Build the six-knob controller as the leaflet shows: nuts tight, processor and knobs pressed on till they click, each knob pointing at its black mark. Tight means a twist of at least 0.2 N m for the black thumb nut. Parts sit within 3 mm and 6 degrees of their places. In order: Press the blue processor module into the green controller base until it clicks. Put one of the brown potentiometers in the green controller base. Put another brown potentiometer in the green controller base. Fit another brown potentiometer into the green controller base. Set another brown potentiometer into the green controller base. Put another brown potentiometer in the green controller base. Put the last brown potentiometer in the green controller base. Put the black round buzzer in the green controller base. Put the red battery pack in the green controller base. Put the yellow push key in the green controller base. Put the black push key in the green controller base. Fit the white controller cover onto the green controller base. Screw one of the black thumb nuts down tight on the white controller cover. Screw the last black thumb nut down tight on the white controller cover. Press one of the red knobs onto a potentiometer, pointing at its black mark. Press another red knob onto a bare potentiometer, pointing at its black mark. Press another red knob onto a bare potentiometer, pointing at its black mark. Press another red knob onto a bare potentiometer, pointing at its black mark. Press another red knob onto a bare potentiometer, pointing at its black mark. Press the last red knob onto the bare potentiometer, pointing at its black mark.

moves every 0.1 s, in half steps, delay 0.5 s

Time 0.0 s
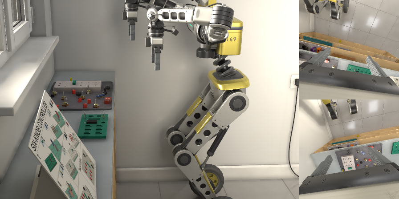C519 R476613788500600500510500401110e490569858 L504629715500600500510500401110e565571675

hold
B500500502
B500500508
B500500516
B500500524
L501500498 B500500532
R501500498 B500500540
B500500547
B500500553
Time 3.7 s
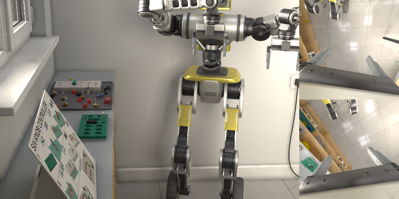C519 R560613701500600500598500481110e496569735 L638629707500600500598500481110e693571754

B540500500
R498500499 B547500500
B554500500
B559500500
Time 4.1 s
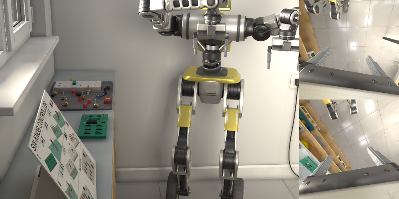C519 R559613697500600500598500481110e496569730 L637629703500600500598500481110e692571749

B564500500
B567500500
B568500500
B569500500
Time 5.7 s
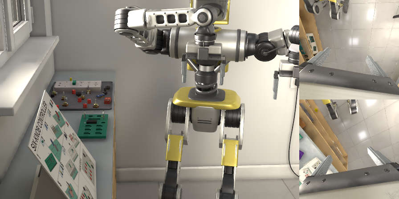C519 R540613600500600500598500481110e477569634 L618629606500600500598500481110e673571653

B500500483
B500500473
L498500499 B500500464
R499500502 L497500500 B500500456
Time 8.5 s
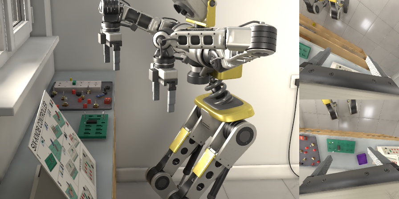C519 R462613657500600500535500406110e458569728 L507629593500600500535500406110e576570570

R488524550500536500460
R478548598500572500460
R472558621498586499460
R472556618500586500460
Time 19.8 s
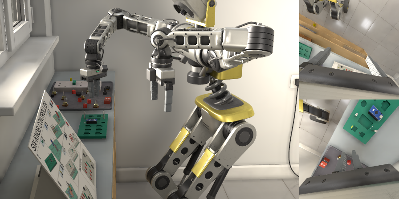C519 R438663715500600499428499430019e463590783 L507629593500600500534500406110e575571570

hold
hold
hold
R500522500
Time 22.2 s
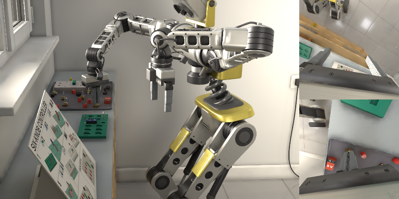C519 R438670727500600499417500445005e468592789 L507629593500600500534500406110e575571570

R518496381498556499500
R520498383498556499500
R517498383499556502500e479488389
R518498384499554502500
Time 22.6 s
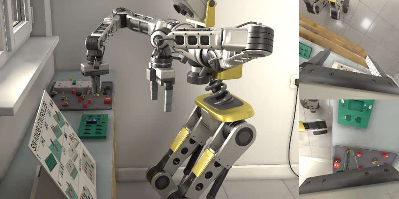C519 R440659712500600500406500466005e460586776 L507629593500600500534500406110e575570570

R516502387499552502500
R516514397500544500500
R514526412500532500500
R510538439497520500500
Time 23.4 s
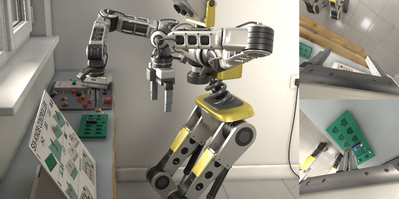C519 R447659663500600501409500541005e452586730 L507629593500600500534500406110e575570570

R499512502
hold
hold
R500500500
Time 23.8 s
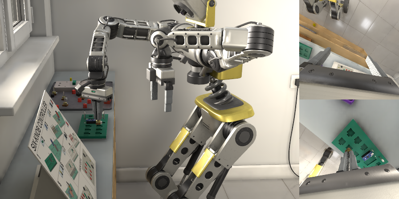C519 R448669656500600500412500547005e453592725 L507629593500600500534500406110e575571570

hold
hold
hold
R498502499
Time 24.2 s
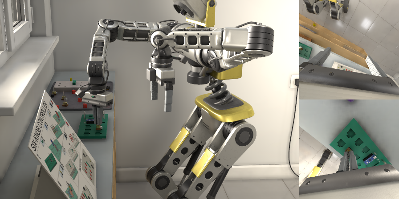C519 R448672656500600499412500547005e453593725 L507629593500600500534500406110e575571570

R498506499
R500508500
R500510500
R500510500
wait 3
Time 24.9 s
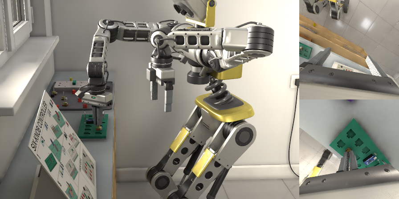C519 R448673656500600500412500547005e453593724 L507629593500600500534500406110e575571570

R500502500500502500510
R500502500500502500506
hold
hold
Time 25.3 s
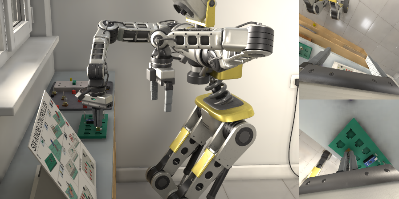C519 R448674656500600500412500547005e453594724 L507629593500600500534500406110e575571570

hold
hold
R500464503
R497432513
R489434545500498500500e496454550
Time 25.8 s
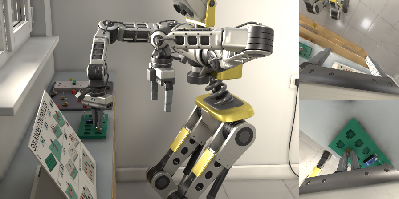C519 R448674656500600500412500548011e453594724 L507629593500600500534500406110e575571570

R483456579500494500508e493464579
R479478603500494500500e495474599
R476492614501492498500e501488608
R475500618503492500500
R473502620502492501500
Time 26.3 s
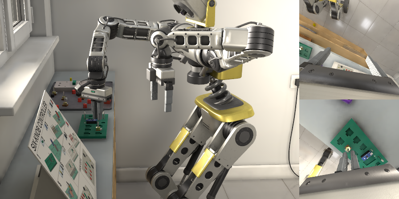C519 R447664660500600500412500547011e452588730 L507629593500600500534500406110e575571570

R475504621500492500500
R475504621501492498500
R473504620503492500500e539506595
R475504618501492498500e546508590
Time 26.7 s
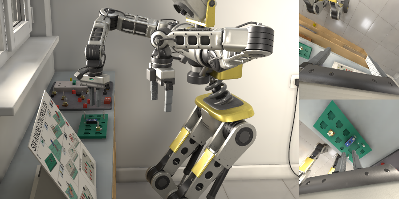C519 R442661684500600500410500543019e453584753 L507629593500600500534500406110e575571570

R475502618500492500500e553514588
R473502620502494501500e554520579
R473502620502494501500e556522571
R473504620501492498500e558524565
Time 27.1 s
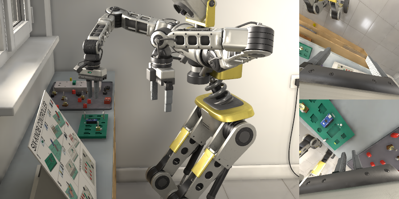C519 R437661710500600500407500537019e460586776 L507629593500600500534500406110e575571570

R475504621501492498500e557524556
R473504620502492501500e552520544
R476508614502492501500
R478514605500494500500
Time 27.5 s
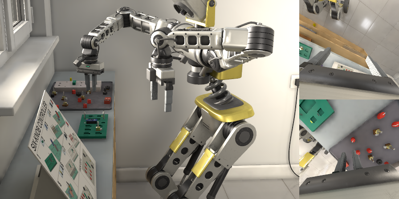C519 R431662736500600500405500532019e472590794 L507629593500600500534500406110e575570570

R481526587500496500500
R484534564
R493524535503498500500
R497510513
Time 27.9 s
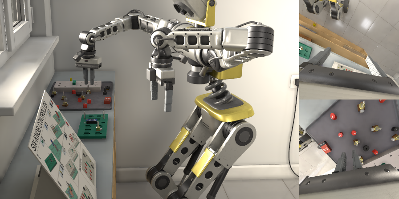C519 R426663762500600500403500526019e484595804 L507629593500600500534500406110e575571570

R499502502
hold
hold
hold
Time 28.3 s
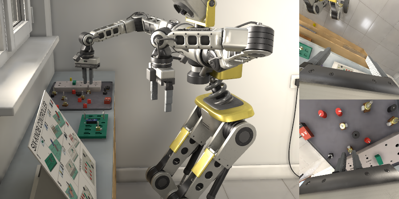C519 R423669776500600500403501524019e487597806 L507629593500600500534500406110e575570570

R500522500
R500542500
R500536500
R500516500
hold
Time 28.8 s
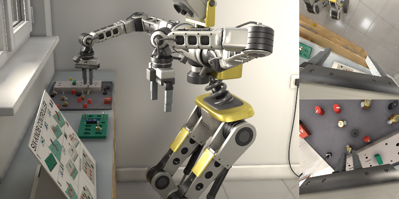C519 R423669777500600500403500524019e487597806 L507629593500600500534500406110e575570570

hold
hold
R500500500499500502481
hold
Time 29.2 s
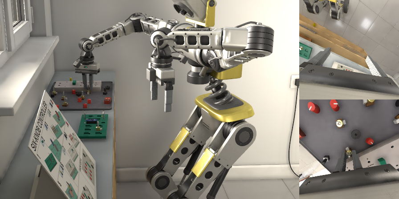C519 R423675777500600500403500524019e485598805 L507629593500600500534500406110e575570570

R500500500500500500500
hold
hold
hold
R502462497
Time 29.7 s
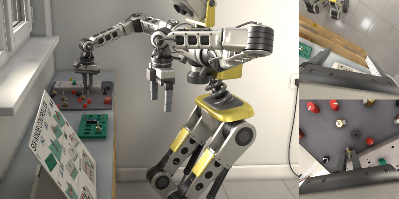C519 R423676777500600500403500524005e486598805 L507629593500600500534500406110e575570570

R503426490500496500500
R504420460500484500500
R507438427500472500500
R513462398501462498500
R515480382501454498500
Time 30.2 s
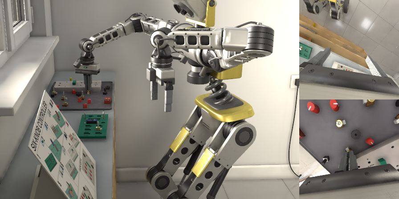C519 R423675777500600500403500524005e486598806 L507629593500600500534500406110e575570570

R516492374500450500500
R514498373497450500500e441476445
R516500372498450499500e439474436
R516498372500450500500e437478424
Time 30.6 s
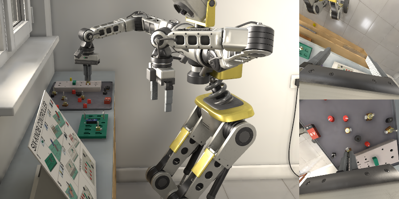C519 R424660765499600500400499509005e483595804 L507629593500600500534500406110e575570570

R517498373500450500500e441482417
R516498374498452499500e446486411
R514498373497452500500e451492404
R514498373497450500500e457494397
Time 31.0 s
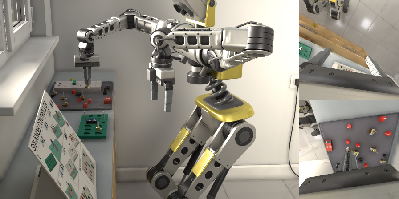C519 R428658738500600500404500473005e470590792 L507629594500600500534500406110e575571570

R514498373500450500500
R516498374500450500500
R516498374499452502500
R515502376499454502500
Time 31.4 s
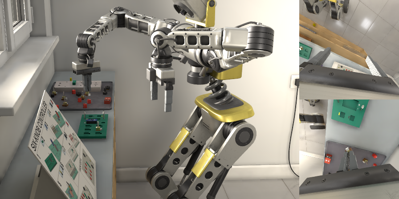C519 R431658711500600501420501439005e458587772 L507629593500600500534500406110e575570570

R514512386497458500500
R513524400497466500500
R509538428499478502500
R503546454499488502500
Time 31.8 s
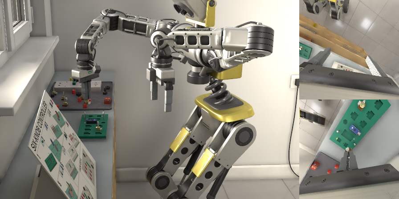C519 R434657683500600501449501414005e451587748 L507629593500600500534500406110e575570570

R498550480
R498546496
R499530502500500500500
R499514502
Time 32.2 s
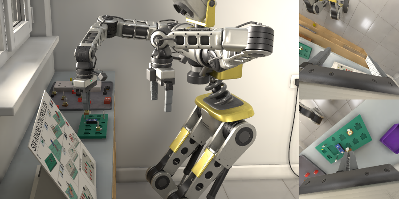C519 R437661660500600500475500403005e452593727 L507629593500600500534500406110e575570570

hold
hold
hold
hold
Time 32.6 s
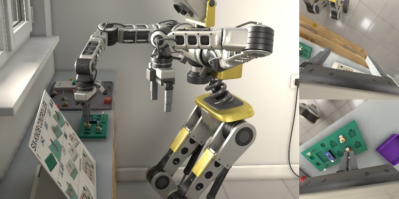C519 R437671655500600500478500402005e453598724 L507629593500600500534500406110e575570570

R500502500
R499504502
R500508500
R500510500
R500510500
hold
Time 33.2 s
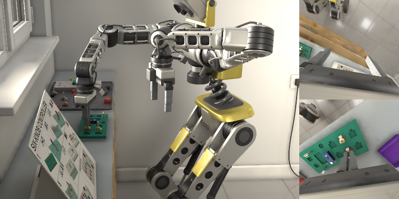C519 R437672656500600500478500402005e453598724 L507629593500600500534500406110e575570570

hold
R500502500500500500510
R500502500500500500506
hold
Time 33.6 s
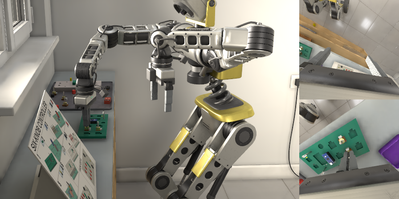C519 R437674656500600500478500402005e453599724 L507629593500600500534500406110e575570570

hold
hold
hold
R501464506e498474509
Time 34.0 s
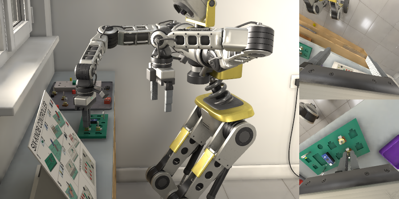C519 R437674656500600500478500402011e453600724 L507629593500600500534500406110e575570570

R498430516e495456522
R490432548e492454552
R484458584500500500508
R479480609
R478492621
R477502625
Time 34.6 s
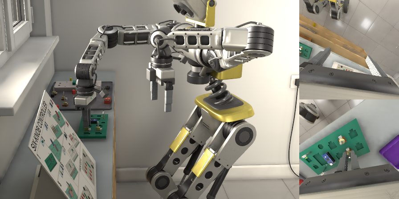C519 R437669656500600500478500402011e452595726 L507629593500600500534500406110e575570570

R476504627
R476504627
R477504625e532500597
R477504625e539502592
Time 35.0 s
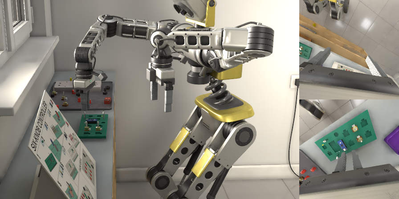C519 R434661675500600499478499402019e451590747 L507629593500600500534500406110e575571570

R477504625e544504586
R477504625
R475504624
R478508621
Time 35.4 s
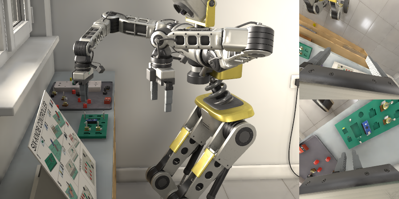C519 R429661703500600499478499402019e457590771 L507629593500600500534500406110e575571570

R478514613
R483526592
R488536567
R493526538
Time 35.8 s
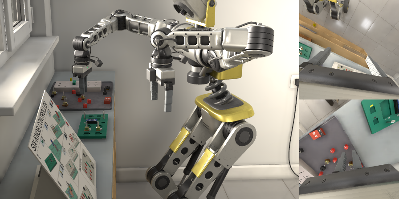C519 R424662730500600499478499402019e467592789 L507629593500600500534500406110e575571570

R496510515
R498502503
hold
hold
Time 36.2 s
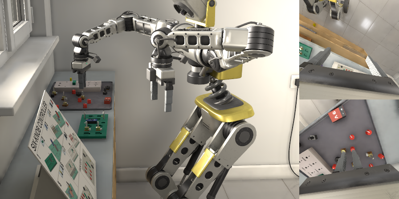C519 R420666752500600499478499402019e475596797 L507629593500600500534500406110e575571570

hold
R501522498
R500542500
R500536500
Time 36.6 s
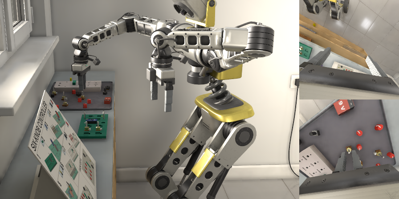C519 R419669755500600500478500402019e475596798 L507629593500600500534500406110e575571570

R500514500
hold
hold
R500500500500500500481
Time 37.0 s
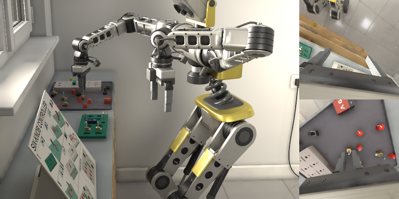C519 R419673755500600500478500402019e474597797 L507629593500600500534500406110e575571570

hold
hold
hold
hold
hold
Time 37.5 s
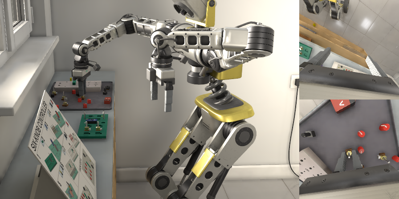C519 R419675755500600500478500402019e474598797 L507629593500600500534500406110e575571570

R501462498500502500500
R503428490500508500500e509478507
R510422462500530500500e497472495
R519438431501552498500
R525462408501572498500
R529480393500584500500
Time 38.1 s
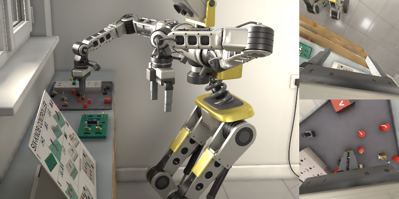C519 R419675755500600500478500402005e475597797 L507629593500600500534500406110e575571570

R533492388500588500500
R532496387498590499500e456482439
R530500388498590499500e455482428
R530500388500590500500e459484426
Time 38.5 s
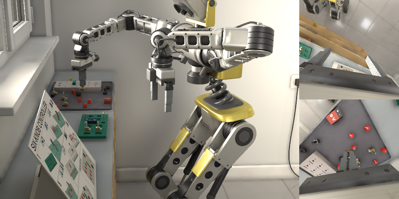C519 R422659745500600500452500412005e472592794 L507629593500600500534500406110e575570570

R532498390500590500500e462484419
R533498388497592500500
R530498388499592502500
R530498388500590500500
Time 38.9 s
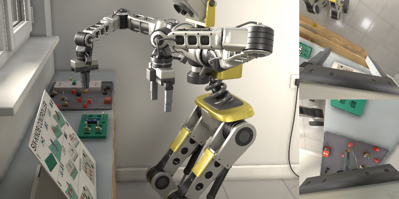C519 R429658721500600500408500460005e462589780 L507629593500600500534500406110e575570570

R532498387498590499500
R530498388499590502500
R530500388500590500500e501490393
R531502391500586500500
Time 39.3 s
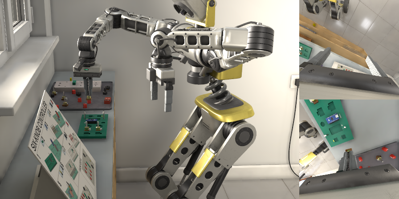C519 R435658697500600500403500526005e454586761 L507629593500600500534500406110e575570570

R528512397499576502500
R527524409499562502500
R518536433498544499500
R511544458498526499500
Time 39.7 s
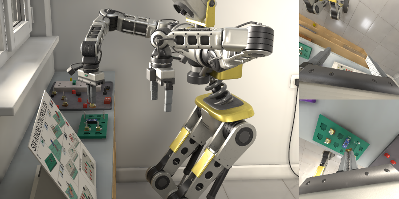C519 R442657672500600500440500580005e452585738 L507629593500600500534500406110e575570570

R505550481499512502500
R502548494
R499530502
R499512502
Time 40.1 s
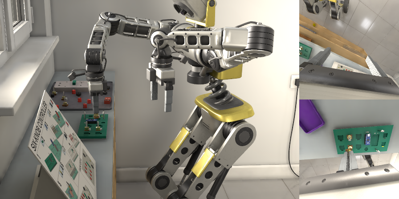C519 R448661651500600500488500599005e455588719 L507629593500600500534500406110e575570570

hold
R500502500
hold
R500500500
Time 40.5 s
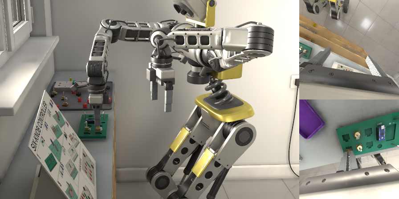C519 R449671647500600500496500600005e456593715 L507629593500600500534500406110e575570570

hold
R500500500
R500502500
R500506500
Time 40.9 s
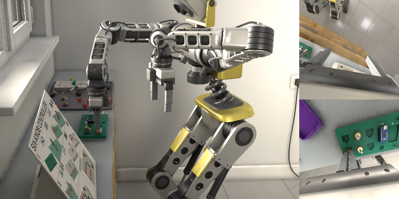C519 R448672647500600500496500600005e456593715 L507629593500600500534500406110e575570570

R500508500
R500508500
R500508500
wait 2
R500502500500500500510
